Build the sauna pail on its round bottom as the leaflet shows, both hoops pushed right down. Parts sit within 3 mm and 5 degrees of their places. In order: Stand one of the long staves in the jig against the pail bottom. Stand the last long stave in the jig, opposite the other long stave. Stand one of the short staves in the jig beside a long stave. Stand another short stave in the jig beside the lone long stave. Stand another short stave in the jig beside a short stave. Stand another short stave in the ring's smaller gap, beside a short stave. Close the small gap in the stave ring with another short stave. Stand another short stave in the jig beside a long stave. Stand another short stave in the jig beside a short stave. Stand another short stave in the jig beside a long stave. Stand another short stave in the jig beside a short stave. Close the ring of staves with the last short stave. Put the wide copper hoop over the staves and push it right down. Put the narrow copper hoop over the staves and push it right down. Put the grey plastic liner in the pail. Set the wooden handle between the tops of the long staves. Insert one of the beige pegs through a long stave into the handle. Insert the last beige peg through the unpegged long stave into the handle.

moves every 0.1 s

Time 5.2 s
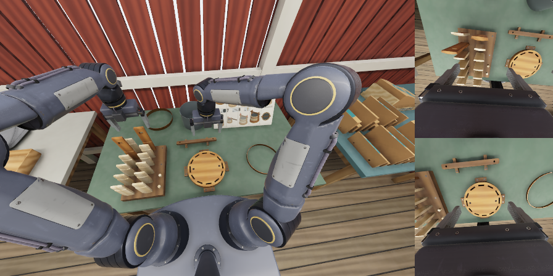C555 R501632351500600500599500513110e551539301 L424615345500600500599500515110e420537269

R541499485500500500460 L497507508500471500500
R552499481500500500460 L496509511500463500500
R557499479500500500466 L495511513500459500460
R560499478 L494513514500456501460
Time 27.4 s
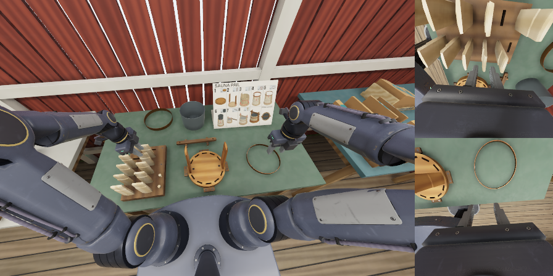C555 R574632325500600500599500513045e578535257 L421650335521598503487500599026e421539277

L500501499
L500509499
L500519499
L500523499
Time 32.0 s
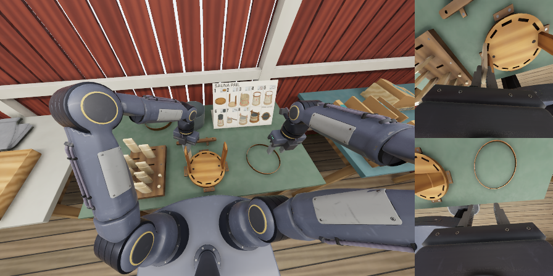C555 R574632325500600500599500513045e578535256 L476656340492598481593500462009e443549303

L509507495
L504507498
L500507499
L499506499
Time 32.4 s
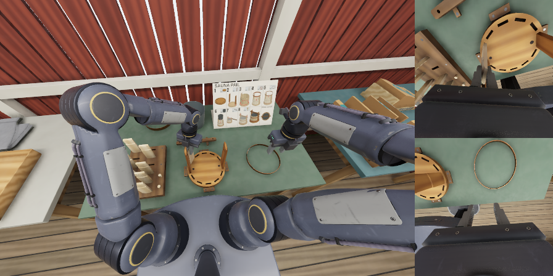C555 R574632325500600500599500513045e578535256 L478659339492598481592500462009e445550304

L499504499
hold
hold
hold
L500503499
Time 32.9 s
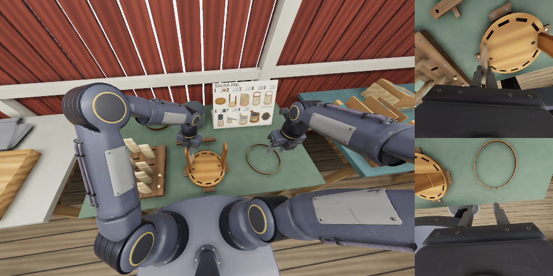C555 R574632325500600500599500513045e578535256 L478660339492598481592500462009e445551305

L500507499500500500517
L499506499
hold
hold
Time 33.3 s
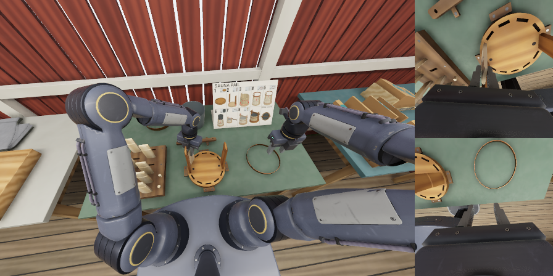C555 R574632325500600500599500513045e578535257 L478662339492598481592500462013e445552306

hold
hold
L500497499
L500485499
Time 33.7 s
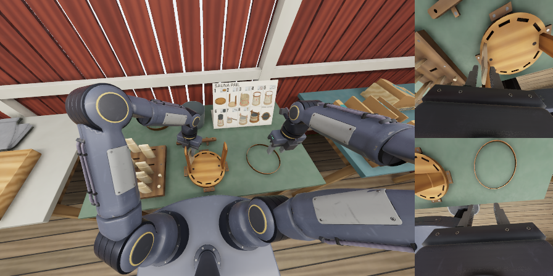C555 R574632325500600500599500513045e578535256 L478662338492598481592500462026e445552306

L499470500
L497459503500501500500
L493457507500504500500
L476471513500514500500
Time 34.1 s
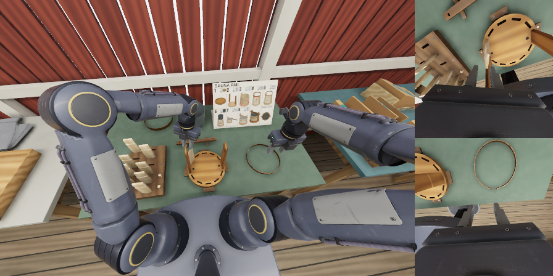C555 R574632325500600500599500513045e578535257 L477647340491598481591500460026e442546299

L456488515500526500500
L443501499499532500500
L439506479500533500500
L436507468500533500500
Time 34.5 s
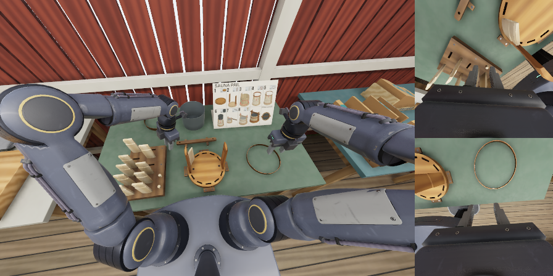C555 R574632325500600500599500513045e578535256 L451646338484598487561500421026e430544292

L439507466500531500500
L440508467500529501500
L444507469500527501500
L457505476500521500500
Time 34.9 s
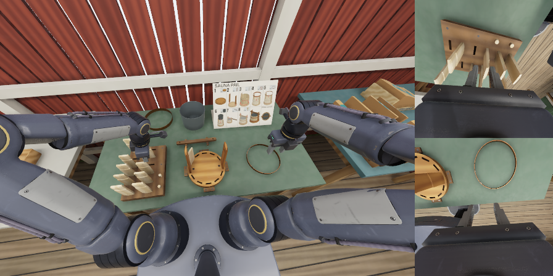C555 R574632325500600500599500513045e578535257 L427649325480598495523500403026e419539275

L470504482500515500500
L484502490500508501500
hold
L500499499500500500500
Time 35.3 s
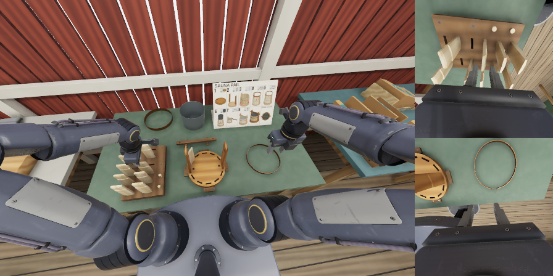C555 R574632325500600500599500513045e578535257 L421650322479598497513500401026e417538269

hold
hold
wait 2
L500510500
L500521500
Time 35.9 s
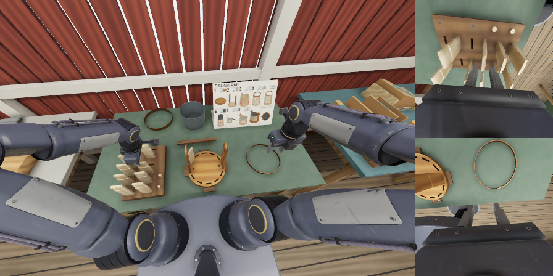C555 R574632325500600500599500513045e578535257 L421651322479598497513500401026e416539271

L500525499
L500520499500500500474
L500512499
hold
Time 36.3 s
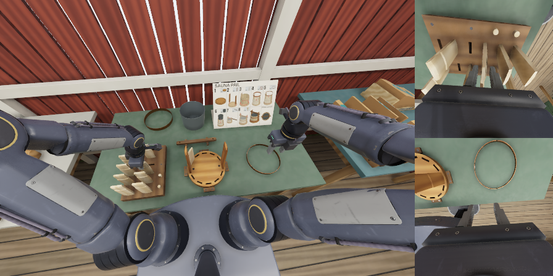C555 R574632325500600500599500513045e578535257 L421660322479598497513500401026e416541278

hold
hold
hold
hold
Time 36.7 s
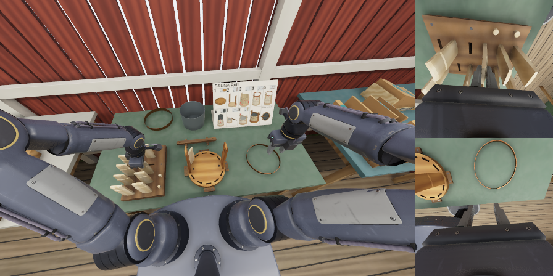C555 R574632325500600500599500513045e578535257 L421660322479598497513500401009e416541278

hold
L500497499
L501485499
L504473502500498500500
L518472513500490500500
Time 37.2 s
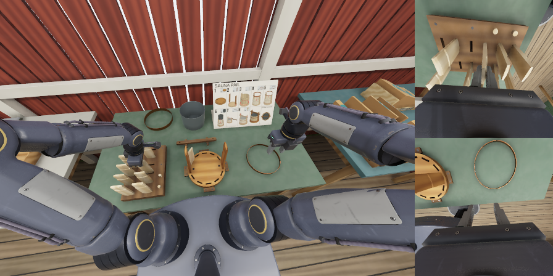C555 R574632325500600500599500513045e578535257 L421654323479598497514500401009e416540274

L535479525500480500500
L548488535500472500500
L552495538500469500500e519515546
L554497540500468500500
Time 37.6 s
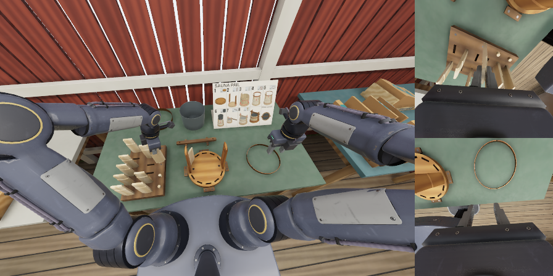C555 R574632325500600500599500513045e578535257 L440648336482598489550500413009e423543287

L555498540500468500500
L557498539501468500500
L558499536501467500500
L559500527501466499500
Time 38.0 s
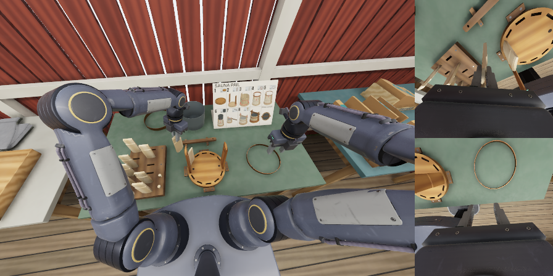C555 R574632325500600500599500513045e578535256 L465647353488598482585500447009e438551305

L561502518501465499500
L558504506501465500500
L557507496500464500500
L554508487501465500500
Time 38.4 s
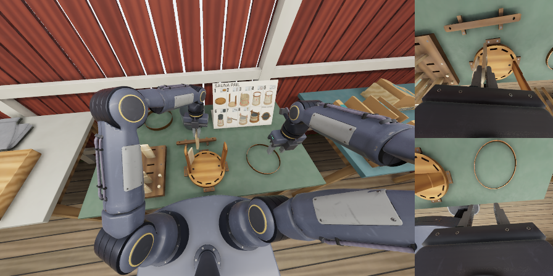C555 R574632325500600500599500513045e578535256 L490650357499598478600501497009e453557311

L552509482501466499500
L549509479501468499500
L548509479500469499500
L540507482500474500500
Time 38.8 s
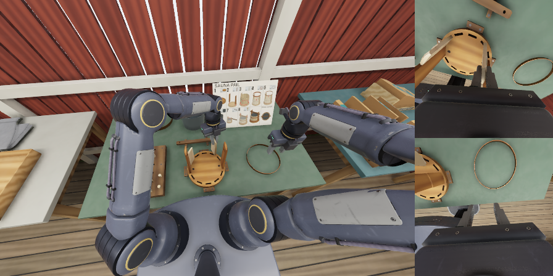C555 R574632325500600500599500513045e578535256 L513654349509598481589500546009e465556308

L528505488500481500500
L515502493500489499500
L504500497
hold
